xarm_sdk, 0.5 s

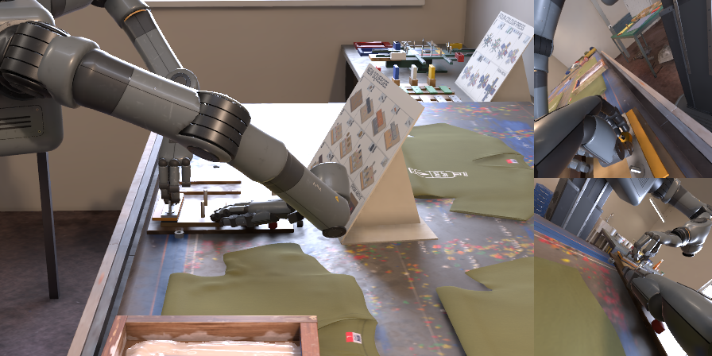R 480 -103 -23, -17 25 -95, -53 79 30, 28, tips 58 103 74, 33 142 96, 6 153 101, -22 144 97. L 358 46 55, 0 0 -100, 37 93 0, 15, tips 17 -32 123, 25 -63 124, 6 -64 124, -13 -41 64. Base. Camera -84 -1615 657, 35 88 -32, 93 -37 0
right.set_servo_cartesian([479.7, -103.4, -22.5, 162.6, -0.2, -145.9])
right.set_gripper_position(251)
right.move_thumb(58.0, 102.8, 74.3)
right.move_index(33.3, 142.4, 96.0)
right.move_middle(5.6, 152.8, 101.4)
right.move_ring(-21.9, 144.3, 97.2)
left.set_servo_cartesian([358.2, 45.8, 55.2, -179.9, 0.0, 158.1])
left.set_gripper_position(134)
left.move_thumb(17.4, -31.8, 122.9)
left.move_index(25.0, -62.9, 124.2)
left.move_middle(5.6, -63.9, 123.9)
left.move_ring(-13.2, -40.6, 64.2)
base.move(0.0, 0.0, 0.0)

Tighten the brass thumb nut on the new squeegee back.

right.set_servo_cartesian([480.2, -105.0, -26.8, 164.0, -0.5, -145.9])
right.set_gripper_position(118)
right.move_index(33.4, 142.3, 96.1)
right.move_middle(4.6, 144.7, 110.4)
right.move_ring(-22.0, 143.7, 96.7)
left.set_servo_cartesian([360.4, 45.2, 52.7, -180.0, -0.1, 103.8])
left.set_gripper_position(1)
left.move_thumb(20.0, -57.6, 112.5)
left.move_index(24.0, -49.9, 119.4)
left.move_middle(5.6, -50.9, 118.9)
left.move_ring(-13.2, -40.6, 59.6)
